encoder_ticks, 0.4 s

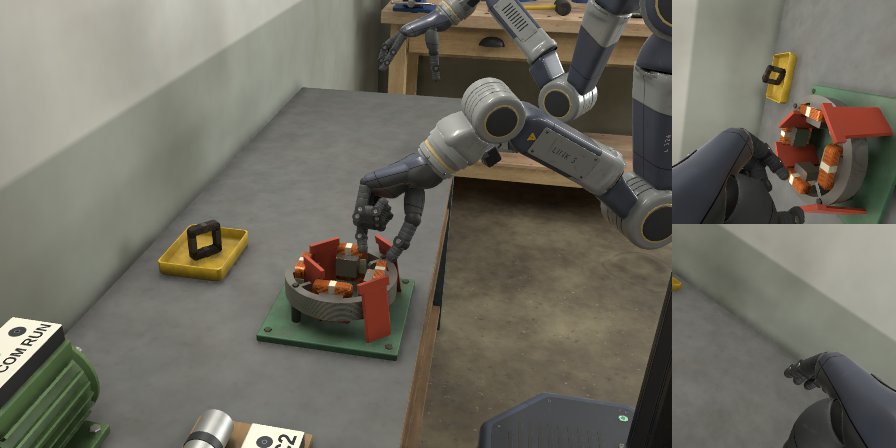R joints 44 24 -13 106 39 -92 -20, 487 -314 1002, 13 19 -97, 98 14 16, 96, tips 15 -12 123, 21 106 124, 4 106 125, -13 107 122, -28 104 102. L joints -18 2 42 117 6 -75 -58, 436 355 932, 15 50 -85, -93 37 5, 18, tips 15 -24 124, 15 -70 126, 7 -43 74, -10 -40 66, -21 -39 59. Torso joints 638. Base. Camera 307 1178 1394, 20 -87 -46, -97 -23 1
2544,2323,1899,3255,2488,1000,1816,96,15,-12,123,21,106,124,4,106,125,-13,107,122,-28,104,102,1847,2076,2524,3384,2114,1194,1393,18,15,-24,124,15,-70,126,7,-43,74,-10,-40,66,-21,-39,59,638,0,0,2048

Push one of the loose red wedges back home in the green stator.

2544,2323,1899,3255,2488,1001,1815,96,15,-12,123,21,106,124,4,106,125,-13,107,122,-28,104,102,1917,2175,2615,3330,2234,1061,1077,17,15,-24,124,15,-70,125,7,-43,73,-10,-40,66,-21,-39,59,638,0,0,2048
